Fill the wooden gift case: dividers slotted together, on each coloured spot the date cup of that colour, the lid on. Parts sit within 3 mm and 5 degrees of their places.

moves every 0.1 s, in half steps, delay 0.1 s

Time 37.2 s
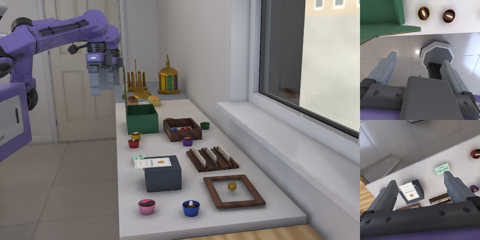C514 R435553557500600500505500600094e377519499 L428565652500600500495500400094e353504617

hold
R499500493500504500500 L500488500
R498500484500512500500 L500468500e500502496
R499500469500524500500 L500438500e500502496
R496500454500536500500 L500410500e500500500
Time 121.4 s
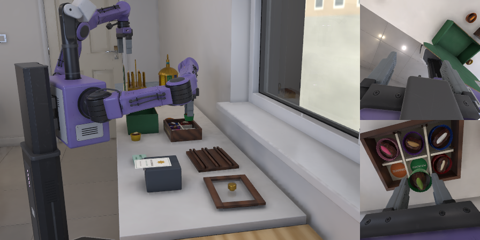C514 R510603672500600500480500598047e501560589 L427536754500600500555500417094e385502685

hold
R498500499
hold
R498502499
R497514501e502514501
R497530501e503526497
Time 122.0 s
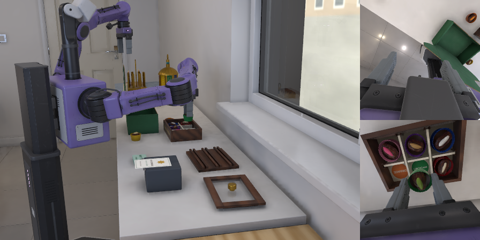C514 R509603671499600500479500598047e501560588 L427536754500600500555500417094e385502685

R499542502500502500500
R500550500
R500552500
R500552500
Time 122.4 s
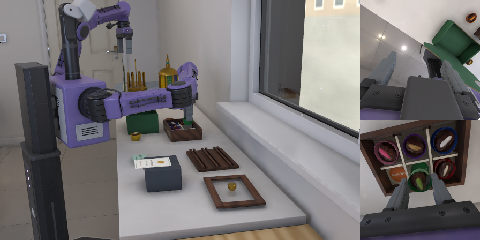C514 R509608671499600500479500598047e501564588 L427536754500600500555500417094e385502685

R500542500
R500530500
hold
R500508500501500498503
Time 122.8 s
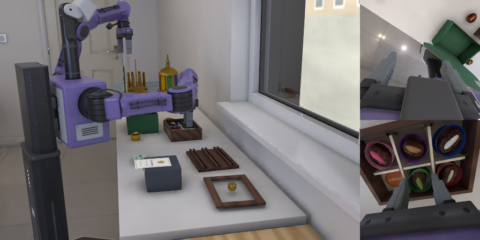C514 R509616671499600500480500598047e502567588 L427536754500600500555500417094e385502685

hold
R500498500
R500482500
R498462504
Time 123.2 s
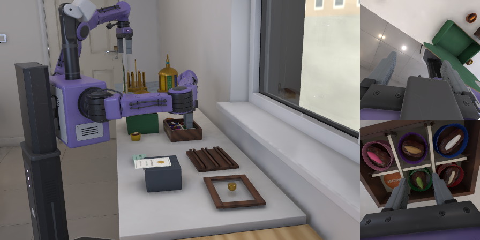C514 R509617671500600500480500598050e502568588 L427536754500600500555500417094e385502685

R489446519
R475440541
R457448571500508500500
R446462596500516500505
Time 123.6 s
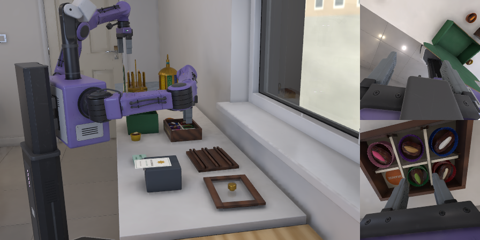C514 R508610673500600500480500598050e501564590 L427536754500600500555500417094e385502685

R436478612500520500500e471494612
R433490619500522500500
R430498622500520500500
R430506622500522500500
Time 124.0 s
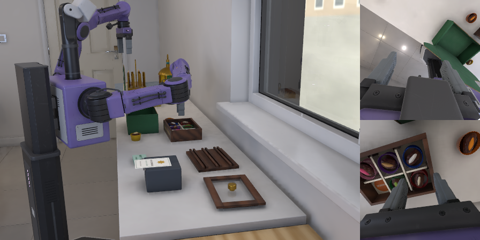C514 R499605689500600500488500599055e497561606 L427536754500600500555500417094e385502685

R431516620500522500500
R435528611500520500500
R450538587503516499500
R465544559503512499500
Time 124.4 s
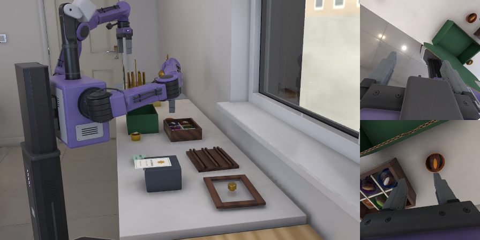C514 R488606708499600499500501600055e487562625 L427536754500600500555500417094e385502685

R483534534
hold
hold
hold
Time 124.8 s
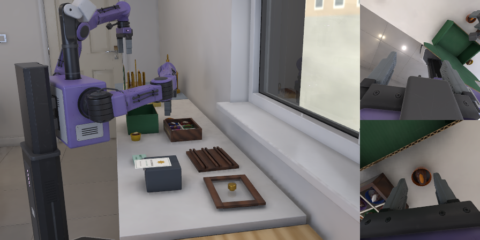C514 R484612716500600500505500600055e482565632 L427536754500600500555500417094e385502685

hold
hold
R501512498
R500524500
R500536500
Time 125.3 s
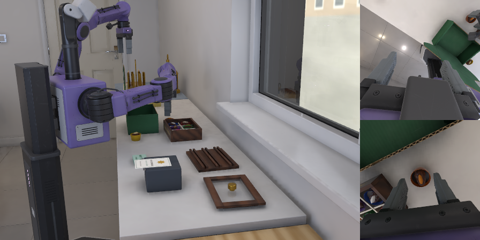C514 R484613716500600500505500600055e482565632 L427536754500600500555500417094e385502685

R500538500
R500532500
R500522500
hold
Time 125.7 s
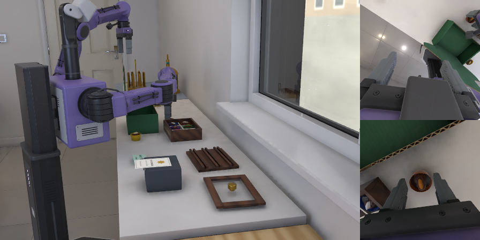C514 R484617716500600500505500600055e482568632 L427536754500600500555500417094e385502685

hold
hold
R498500499500500500497
hold
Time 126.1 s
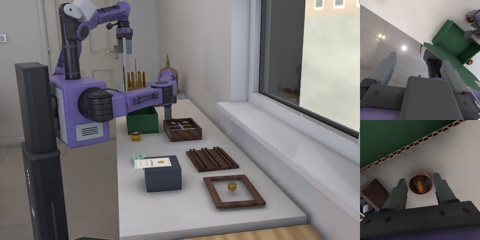C514 R484620716500600500505500600055e482569632 L427536754500600500555500417094e385502685

R500500500500500500497
hold
R500500500500500500497
hold
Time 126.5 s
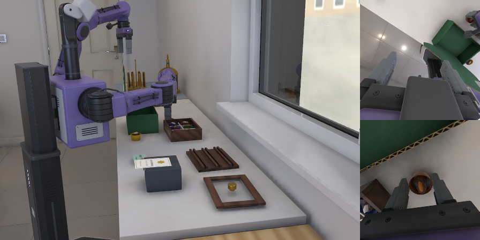C514 R484620716500600500505500600049e482569632 L427536754500600500555500417094e385502685

R500496500
R500480500
R502458496
R508432482
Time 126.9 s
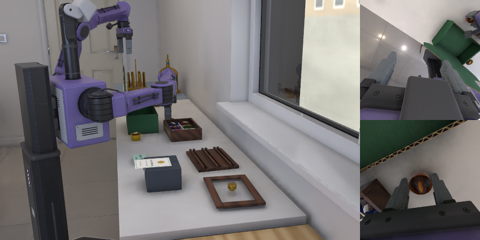C514 R484619716500600500505500600047e482569632 L427536754500600500555500417094e385502685

R516414464500502500500e523460469
R530416434500510500500
R541432409500520500500
R550454389500530500500
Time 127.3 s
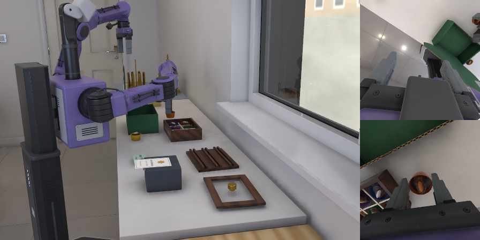C514 R486608712500600500506500600047e485563628 L427536754500600500555500417094e385502685

R556472376499538502500
R558488371497538501500
R560496367497538501500
R560504367497536501500e540520373
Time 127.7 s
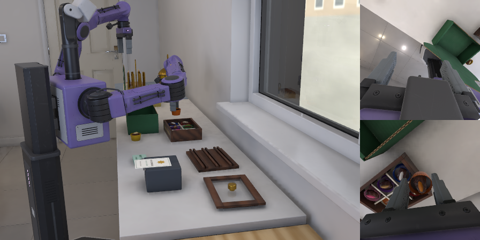C514 R494602694500600501524499597047e496561611 L427536754500600500555500417094e385502685

R560506367499536502500
R560508367499534502500
R558508371498532499500
R548508388498528499500
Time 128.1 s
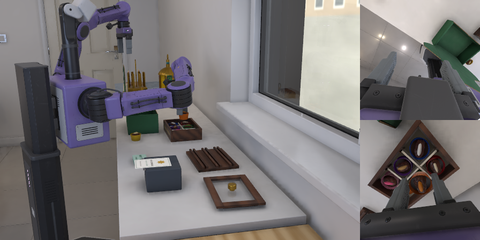C514 R503602676500600501540499592047e501564591 L427536754500600500555500417094e385502685

R538506412497522501500
R523504444497514501500
hold
hold
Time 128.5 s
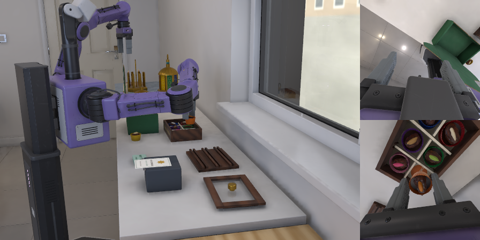C514 R511603658500600501553500585047e501565576 L427536754500600500555500417094e385502685

hold
hold
hold
R503514499
R503530499500502500500
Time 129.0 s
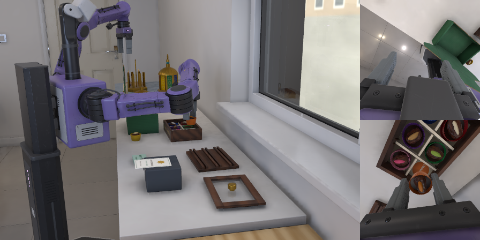C514 R511603657500600500554500584047e501565575 L427536754500600500555500417094e385502685

R503544499
R500550500
R500552500
R498550499
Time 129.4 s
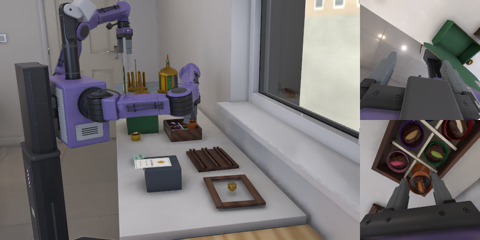C514 R512607657500600500555500584047e502567575 L427536754500600500555500417094e385502685

R500542500
R500530500
R500518500
R500508500500500500503
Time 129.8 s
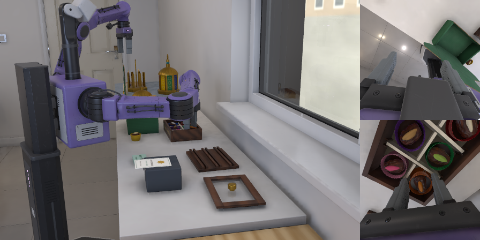C514 R511616657500600500555500584047e502571574 L427536754500600500555500417094e385502685

hold
R500496500
R500480500e500498500
R500458496
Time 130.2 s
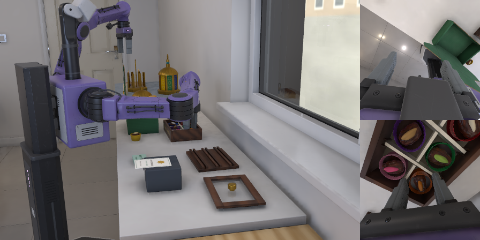C514 R511617657500600500555500584050e502571574 L427536754500600500555500417094e385502685

R504436477
R509424456500502500500
R512434435500512500500
R514452425500524500497
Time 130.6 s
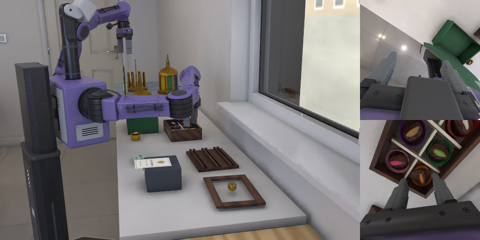C514 R512609654500600500555500583050e501568572 L427536754500600500555500417094e385503685

R515472419500538500500
R515482417500546500497
R517488413500550500500
R518492407500550500497
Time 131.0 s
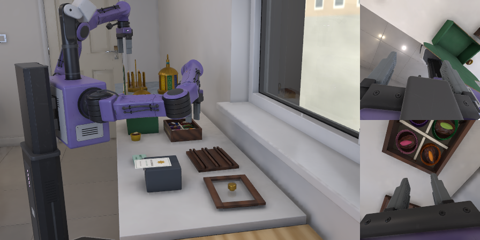C514 R514602642500600501568500573044e499566562 L427536754500600500555500417094e385503685

R519494399499552502500
R522496392499552502497
R522498387499552502500
R522500383498552499500
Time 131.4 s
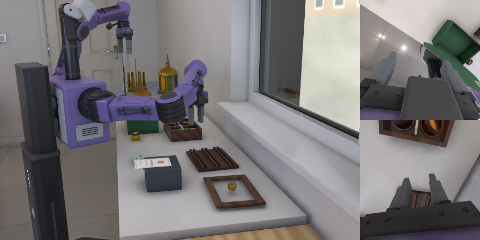C514 R518601627500600501586500552038e494566549 L427536754500600500555500417094e385503685

R523500381498552499500
R523500381498550499500
R523500381500550500500
R522500383499550502497
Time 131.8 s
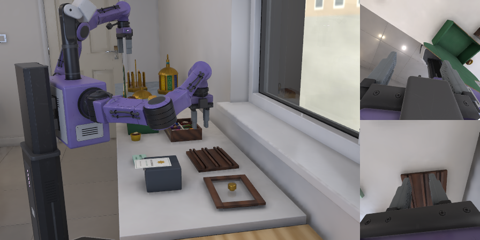C514 R521601609500600501597500526038e485568536 L427536754500600500555500417094e385503685

R522500383499552502500
R522500383498552499500
R523500381498552499500
R523500381498552499500e443506461
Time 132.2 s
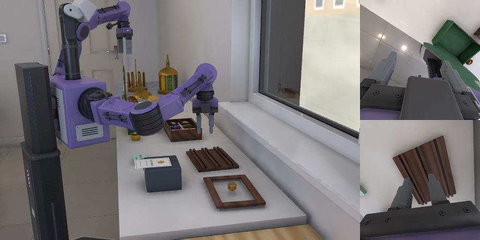C514 R525601593500600501600500502035e475569526 L427536754500600500555500417094e385503685

R525500382500552500500e447502467
R525500382500552500500e450498469 Le502496496
R523500381500552500500
R523500381497552501500
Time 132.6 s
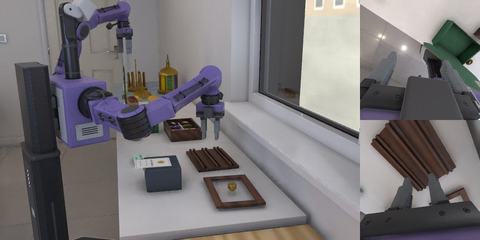C514 R529601572500600501595500470035e467570520 L427536754500600500555500417094e385502685

R523498381497550501500
R522500383498550499500
R522500383500552500500
R521500385500552500500
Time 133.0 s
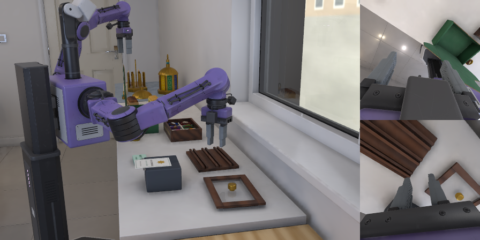C514 R532601555500600501585501448035e461570517 L427536754500600500555500417094e385502685

R521502389500552500500
R520504397498552499500
R519506405498552499500
R517506413498552499500
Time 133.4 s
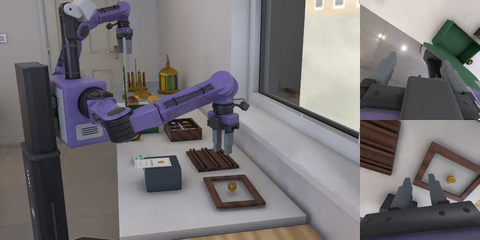C514 R536601535500600501565501424035e458571516 L427536754500600500555500417094e385502685

R517510418498550499500
R516514421498550499500
R514522425498550499500
R513528433500550500500
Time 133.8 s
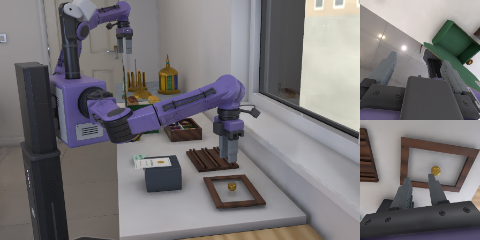C514 R539603522500600501541500409035e458571516 L427536754500600500555500417094e385502685

R509530451500544500500
R507528470500534500500
R502520486
R501510494498510499500
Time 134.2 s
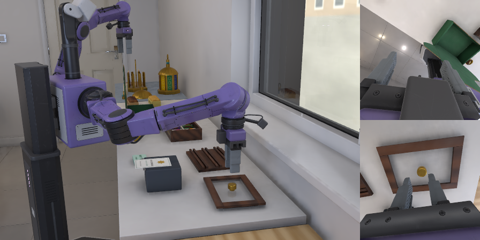C514 R541607513500600501518501402035e459572516 L427536754500600500555500417094e385502685

hold
R500500500
hold
hold
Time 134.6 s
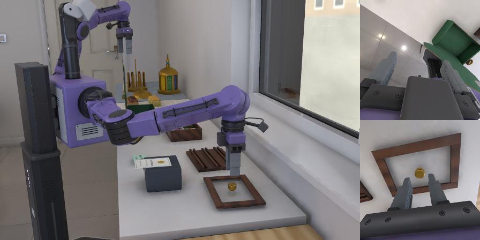C514 R541609512500600500513500401035e459573516 L427536754500600500555500417094e385502685

R499520502
R497542501
R498560499
R498564499
R500554500
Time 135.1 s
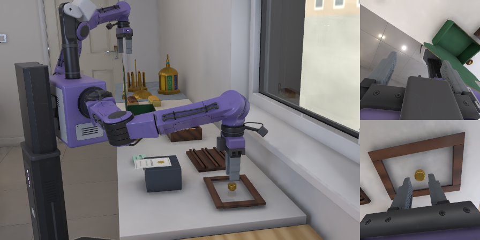C514 R541612512500600500513500401035e458574516 L427536754500600500555500417094e385502685

R499540502
R499522502
hold
hold
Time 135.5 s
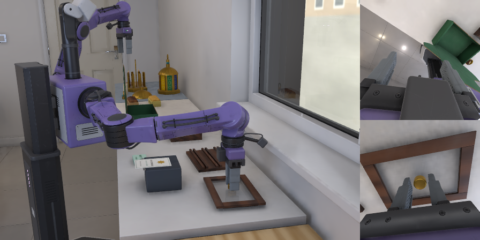C514 R541621513500600500513500401035e457575515 L427536754500600500555500417094e385502685

hold
R500500500
R500500500500500500465
hold
hold
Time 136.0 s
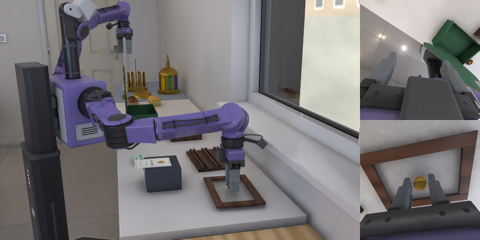C514 R541621513500600500513500401030e457575515 L427536754500600500555500417094e385502685

hold
R500488500
R500468500
R498440510
R492414527
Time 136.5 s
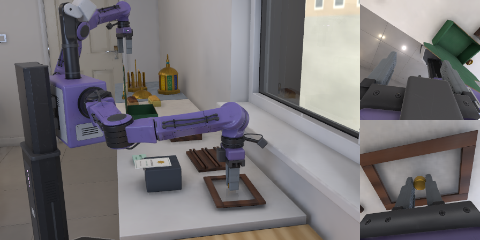C514 R541620512500600500513500401025e457575515 L427536754500600500555500417094e385502685

R485404557
R478412589e499480497
R472432615
R467454632502498501500
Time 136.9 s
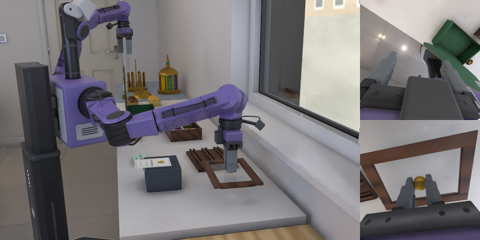C514 R539609517501600500513500401025e457573515 L427536754500600500555500417094e385502685

R465472642
R463486646502498501500
R464496648
R463500650501496503500
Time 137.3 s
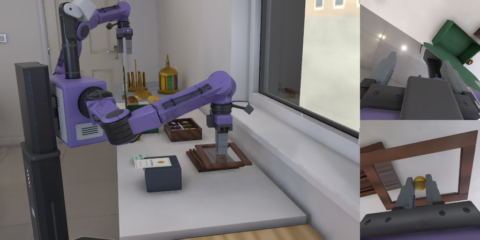C514 R534601540501600500514500401025e458572515 L427536754500600500555500417094e385502684

R461502649
R461502649
R462502647500498500500
R462502647
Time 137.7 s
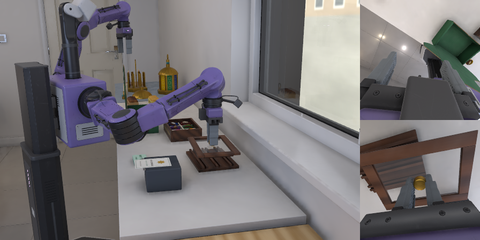C514 R528601563500600500515500401025e463572518 L427536754500600500555500417094e385502684

R462502647500498500500
R461502649
R461502649502496501500
R461502649e576476565
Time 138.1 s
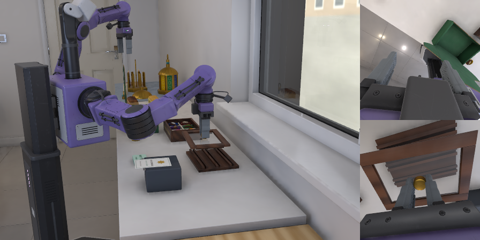C514 R523602586500600499516499401025e472570523 L427536754500600500555500417094e385502684

R462502647e576480574
R462502647
R463502650503498499500
R463502650
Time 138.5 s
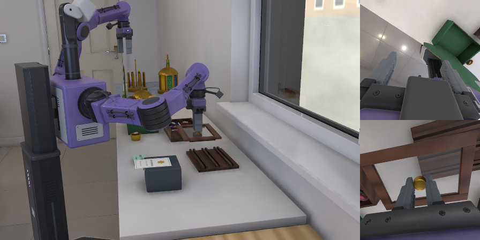C514 R517602608500600500517500402025e483566534 L427536754500600500555500417094e385502685

R461502649500496500500
R461504649
R461504649
R461502649503498499500e546498632
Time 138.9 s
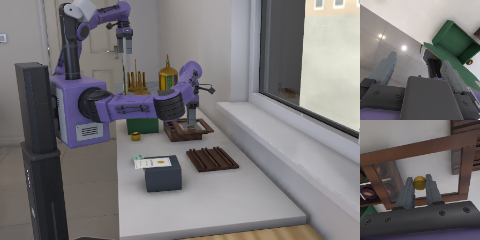C514 R512603631500600499519499402025e494563551 L427536754500600500555500417094e385502685

R462502647503498499500
R462502647
R465502636502498501500
R471502614
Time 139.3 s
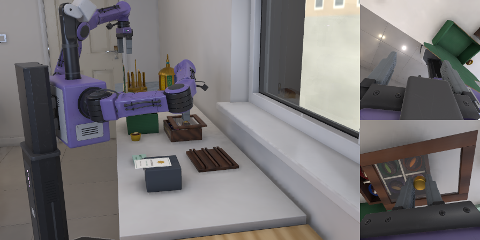C514 R506603654500600499520499402025e501562572 L427536754500600500555500417094e385502685

R479502581
R488500545
hold
hold
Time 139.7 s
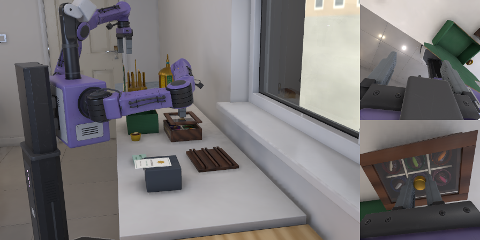C514 R502603669500600500521500402025e501562586 L427536754500600500555500417094e385502685

hold
hold
R497510501
R498522499501498498500
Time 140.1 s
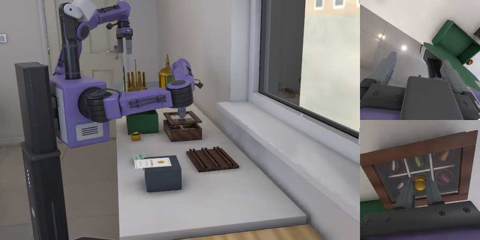C514 R502603670500600500521500402025e501562587 L427536754500600500555500417094e385502685

R498530499
R500532500
R500530500
R500526500
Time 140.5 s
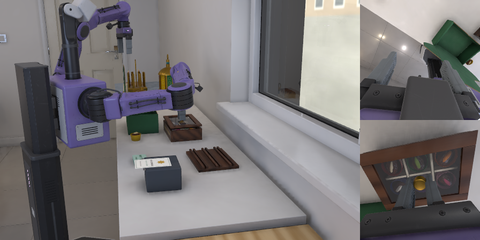C514 R502608670501600501521500402025e502564586 L427536754500600500555500417094e385502685

R500518500
hold
hold
hold
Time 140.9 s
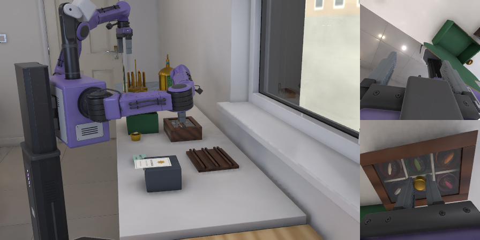C514 R502610670501600500521500402025e502565586 L427536754500600500555500417094e385502685

hold
R498506499500500500511
hold
hold
hold
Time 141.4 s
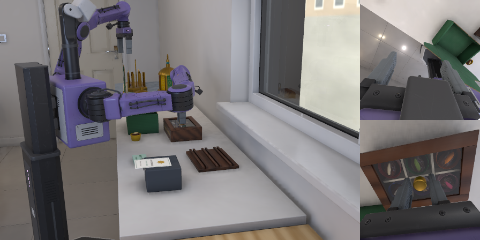C514 R502611670501600500522500402036e502566586 L427536754500600500555500417094e385502685

R500486500500500500509
R500464500
R500436500499500502514
R500410500
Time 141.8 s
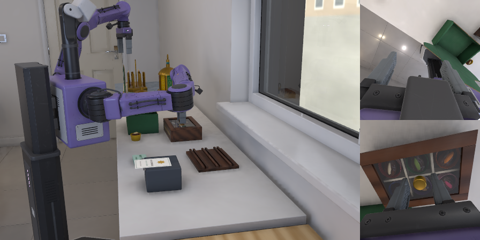C514 R502610669501600500521500402045e502565586 L427536754500600500555500417094e385502685

R500394500500500500514
R500384500
R500390500500500500507
R500404500
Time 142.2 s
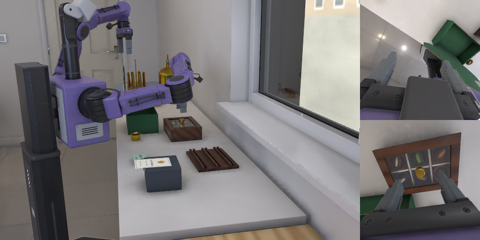C514 R502597670500600500522500402073e500556587 L427536754500600500555500417094e385502685

R497430501
R500458500
R500482500
R500494500
